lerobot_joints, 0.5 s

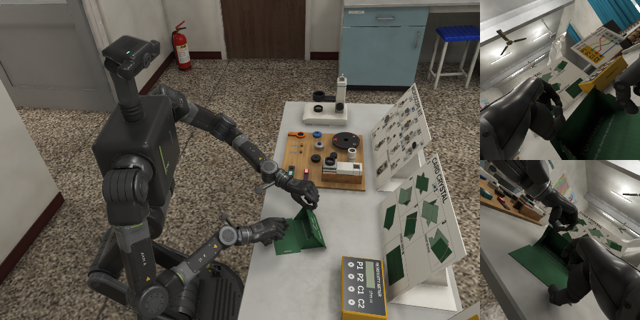R joints 3 28 -46 110 -33 -32 57, 415 -45 33, 53 23 -82, 75 33 58, 41, tips 15 9 117, 15 85 118, 6 43 74, -10 40 66, -21 39 60. L joints 37 33 -66 90 -52 -13 100, 543 19 90, 56 -44 -70, -55 44 -71, 0, tips 17 -42 103, 20 -54 107, 7 -43 68, -10 -41 61, -22 -40 55. Torso joints 315. Base. Camera 430 -951 1119, -10 77 -63, 99 6 -9
{"right_j1.pos": 3.1, "right_j2.pos": 27.9, "right_j3.pos": -46.3, "right_j4.pos": 110.4, "right_j5.pos": -32.9, "right_j6.pos": -31.5, "right_j7.pos": 57.0, "right_grip.pos": 43, "right_thumb_x.pos": 15.0, "right_thumb_y.pos": 8.5, "right_thumb_z.pos": 116.9, "right_index_x.pos": 15.3, "right_index_y.pos": 85.5, "right_index_z.pos": 117.6, "right_middle_x.pos": 6.4, "right_middle_y.pos": 43.3, "right_middle_z.pos": 73.8, "right_ring_x.pos": -9.7, "right_ring_y.pos": 39.9, "right_ring_z.pos": 66.2, "right_little_x.pos": -20.9, "right_little_y.pos": 39.2, "right_little_z.pos": 59.7, "left_j1.pos": 37.1, "left_j2.pos": 32.7, "left_j3.pos": -66.1, "left_j4.pos": 89.8, "left_j5.pos": -52.3, "left_j6.pos": -12.7, "left_j7.pos": 100.1, "left_grip.pos": 0, "left_thumb_x.pos": 17.0, "left_thumb_y.pos": -42.5, "left_thumb_z.pos": 103.3, "left_index_x.pos": 19.5, "left_index_y.pos": -53.6, "left_index_z.pos": 107.4, "left_middle_x.pos": 6.6, "left_middle_y.pos": -43.3, "left_middle_z.pos": 68.5, "left_ring_x.pos": -9.7, "left_ring_y.pos": -40.8, "left_ring_z.pos": 60.9, "left_little_x.pos": -21.5, "left_little_y.pos": -40.2, "left_little_z.pos": 54.5, "t1.pos": 314.6, "forward.pos": 0.0, "left.pos": 0.0, "turn_left.pos": 0.0}

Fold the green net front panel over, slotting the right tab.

{"right_j1.pos": 3.4, "right_j2.pos": 27.0, "right_j3.pos": -46.0, "right_j4.pos": 108.9, "right_j5.pos": -33.3, "right_j6.pos": -31.1, "right_j7.pos": 57.1, "right_grip.pos": 42, "right_thumb_x.pos": 15.2, "right_thumb_y.pos": 8.5, "right_thumb_z.pos": 116.9, "right_index_x.pos": 15.3, "right_index_y.pos": 85.5, "right_index_z.pos": 117.7, "right_middle_x.pos": 6.4, "right_middle_y.pos": 43.3, "right_middle_z.pos": 73.9, "right_ring_x.pos": -9.7, "right_ring_y.pos": 39.9, "right_ring_z.pos": 66.1, "right_little_x.pos": -21.4, "right_little_y.pos": 39.1, "right_little_z.pos": 59.3, "left_j1.pos": 35.5, "left_j2.pos": 31.9, "left_j3.pos": -64.3, "left_j4.pos": 89.1, "left_j5.pos": -54.5, "left_j6.pos": -11.5, "left_j7.pos": 100.7, "left_grip.pos": 0, "left_thumb_x.pos": 17.2, "left_thumb_y.pos": -39.0, "left_thumb_z.pos": 104.9, "left_index_x.pos": 19.7, "left_index_y.pos": -51.6, "left_index_z.pos": 106.7, "left_middle_x.pos": 6.6, "left_middle_y.pos": -43.4, "left_middle_z.pos": 68.4, "left_ring_x.pos": -9.8, "left_ring_y.pos": -41.0, "left_ring_z.pos": 61.6, "left_little_x.pos": -21.3, "left_little_y.pos": -40.2, "left_little_z.pos": 54.4, "t1.pos": 314.4, "forward.pos": 0.1, "left.pos": -0.1, "turn_left.pos": 0.0}
